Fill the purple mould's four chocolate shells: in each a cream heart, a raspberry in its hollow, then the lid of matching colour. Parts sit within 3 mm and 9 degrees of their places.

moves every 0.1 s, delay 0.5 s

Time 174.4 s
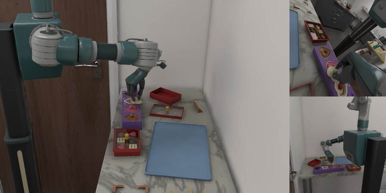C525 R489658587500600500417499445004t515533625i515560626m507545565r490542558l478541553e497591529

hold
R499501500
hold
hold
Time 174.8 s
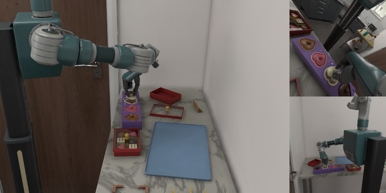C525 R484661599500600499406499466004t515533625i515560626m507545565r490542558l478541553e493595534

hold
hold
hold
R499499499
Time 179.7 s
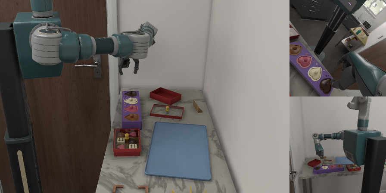C525 R481636609500600500405500468036t515511624i515581625m506544574r490540566l478539560e492582542

hold
hold
hold
hold
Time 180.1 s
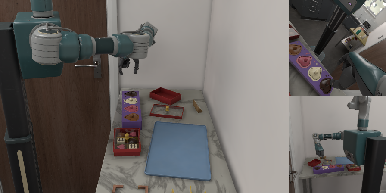C525 R481636609500600500405500468036t515511624i515581625m506544574r490540566l478539560e492582542

done
